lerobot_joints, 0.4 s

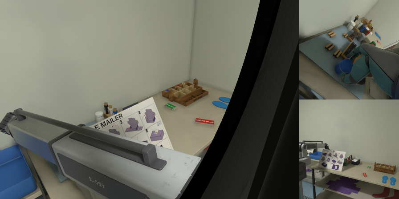R joints -11 79 276 -37 -85 100, 804 35 73, -1 0 -100, 11 -99 0, 56, tips 15 12 122, 24 83 123, 6 83 123, -9 31 78, -18 32 71. Torso joints 706. Base. Camera -16 182 675, 65 -61 -46, -69 -72 -2
{"j1.pos": -11.1, "j2.pos": 79.5, "j3.pos": 275.6, "j4.pos": -36.9, "j5.pos": -85.0, "j6.pos": 99.8, "grip.pos": 60, "thumb_x.pos": 14.8, "thumb_y.pos": 12.0, "thumb_z.pos": 122.0, "index_x.pos": 23.7, "index_y.pos": 83.3, "index_z.pos": 122.8, "middle_x.pos": 6.2, "middle_y.pos": 83.1, "middle_z.pos": 122.7, "ring_x.pos": -8.5, "ring_y.pos": 31.5, "ring_z.pos": 78.3, "little_x.pos": -18.3, "little_y.pos": 32.0, "little_z.pos": 70.5, "t1.pos": 706.4, "forward.pos": 0.0, "left.pos": 0.0, "turn_left.pos": 0.0}

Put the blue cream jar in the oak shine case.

{"j1.pos": -11.1, "j2.pos": 79.2, "j3.pos": 275.7, "j4.pos": -36.9, "j5.pos": -84.7, "j6.pos": 100.0, "grip.pos": 60, "thumb_x.pos": 15.0, "thumb_y.pos": 12.2, "thumb_z.pos": 122.0, "index_x.pos": 23.7, "index_y.pos": 81.9, "index_z.pos": 122.8, "middle_x.pos": 6.1, "middle_y.pos": 83.1, "middle_z.pos": 122.7, "ring_x.pos": -8.6, "ring_y.pos": 30.6, "ring_z.pos": 77.9, "little_x.pos": -17.9, "little_y.pos": 32.2, "little_z.pos": 70.9, "t1.pos": 706.4, "forward.pos": 0.0, "left.pos": 0.1, "turn_left.pos": 0.0}
